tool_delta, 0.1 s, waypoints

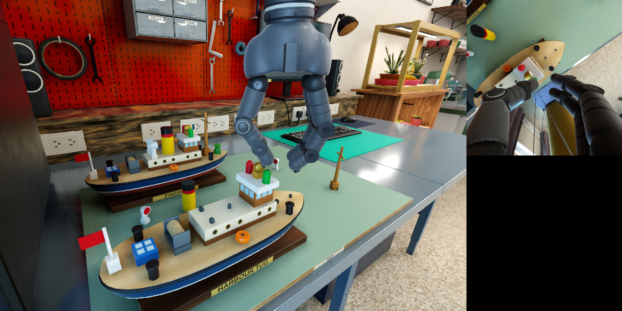R 78 124 329, 6 100 4, 99 -6 -10, 20, tips 0 -22 177, 15 21 178, -15 20 178. Camera 1174, 1 36 93, 100 -3 0

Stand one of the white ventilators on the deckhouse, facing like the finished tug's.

R522502496500500500499t500501499i500500500
